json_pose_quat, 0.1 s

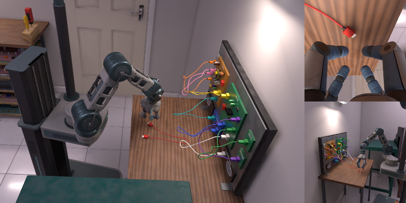R 394 202 84, -10 39 -92, -82 49 30, 45, tips 0 -32 157, 32 0 157, 0 32 157, -32 0 157. Base. Camera 528 -918 1068, -9 78 -62, 98 18 9
{"arm": {"position": [0.394, 0.202, 0.084], "rotation": [0.047, -0.463, 0.862, 0.199], "gripper": 0.045, "thumb": [0.000, -0.032, 0.157], "index": [0.032, 0.000, 0.157], "middle": [0.000, 0.032, 0.157], "ring": [-0.032, 0.000, 0.157]}, "base": [0.000, 0.000, 0.000]}

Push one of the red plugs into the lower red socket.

{"arm": {"position": [0.398, 0.197, 0.081], "rotation": [0.024, -0.558, 0.792, 0.247], "gripper": 0.044, "index": [0.032, 0.000, 0.158], "ring": [-0.031, 0.000, 0.158]}}
